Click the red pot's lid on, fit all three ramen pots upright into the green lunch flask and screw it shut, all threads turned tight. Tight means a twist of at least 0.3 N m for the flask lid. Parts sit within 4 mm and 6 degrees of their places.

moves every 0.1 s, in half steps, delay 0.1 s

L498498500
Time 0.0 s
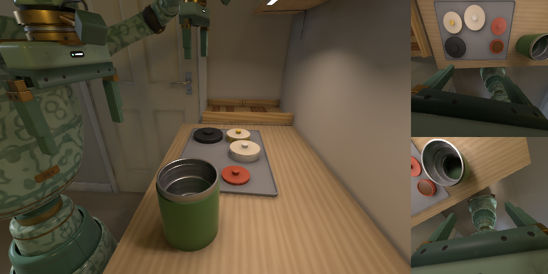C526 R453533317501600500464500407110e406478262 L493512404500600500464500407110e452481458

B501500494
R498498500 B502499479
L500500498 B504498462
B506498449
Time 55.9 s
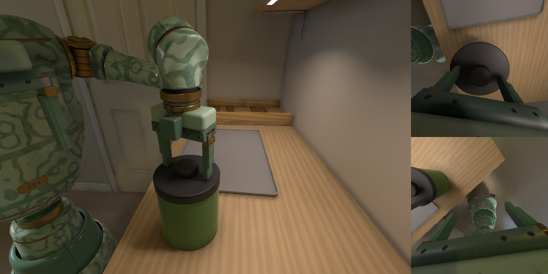C526 R442533294501600500444500417110e383478250 L489560328500600500588500452085e481527396

L498484500
L498468500
L500448500
L498432502
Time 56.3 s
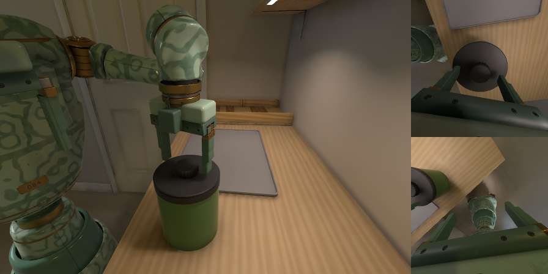C526 R442533294501600500444500417110e383478250 L489556328500600500588500452085e481524396

L488420512
L475420523
L456442540
L439470557
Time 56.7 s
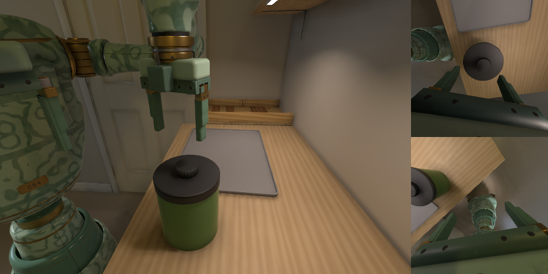C526 R442533294500600500444500417110e383478250 L485539331500600500588500452085e483511397

L437490560e500476557
L444496552e497476553
L458498538e498488533
L472498525e498494523
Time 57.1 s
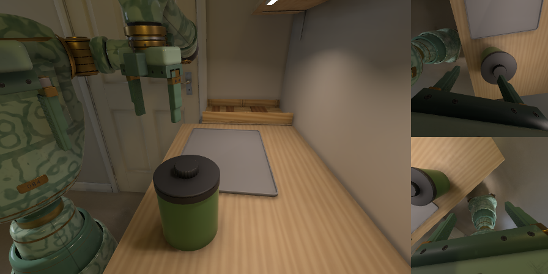C526 R442533294500600500444500417110e383478250 L473537342500600499588499452085e483504409

L486500513e499498508
hold
hold
hold
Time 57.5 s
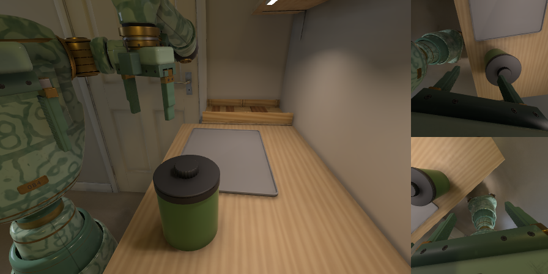C526 R442533294501600500444500417110e383478250 L471537344500600500588500452085e483504412

hold
hold
hold
hold
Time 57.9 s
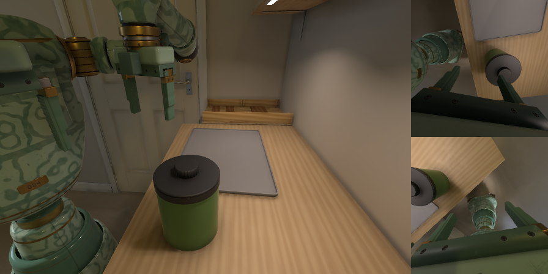C526 R442533294501600500444500417110e383478250 L471537344500600500588500452085e483504412

hold
hold
hold
hold
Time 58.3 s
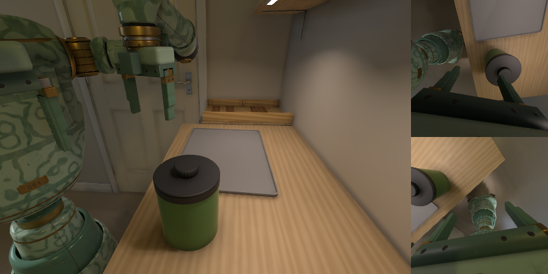C526 R442533294501600500444500417110e383478250 L471537344500600500588500452085e483504412

done
